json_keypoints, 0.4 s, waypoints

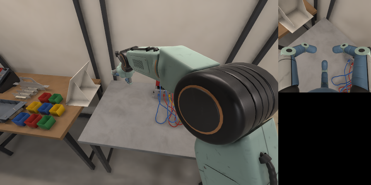R 621 400 1193, 60 34 -73, 33 -93 -17, 46, tips 0 -31 133, 27 15 132, -27 16 133. Base. Camera 53 222 1566, 75 11 -66, 14 -99 0
{"arm": {"points": [549.5, 359.1, 1280.0, 610.2, 430.9, 1198.3, 631.8, 369.3, 1187.1], "thumb": [0.0, -31.1, 132.8], "index": [26.9, 15.4, 132.5], "middle": [-27.1, 15.7, 132.8]}, "base": [0.0, 0.0, 0.000]}

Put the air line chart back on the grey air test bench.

{"arm": {"points": [562.7, 452.3, 1269.2, 625.3, 534.2, 1199.4, 627.8, 477.3, 1166.1], "thumb": [0.0, -30.6, 132.8], "index": [27.0, 15.4, 132.4], "middle": [-27.2, 15.7, 132.7]}, "base": [1.1, 1.7, 0.000]}
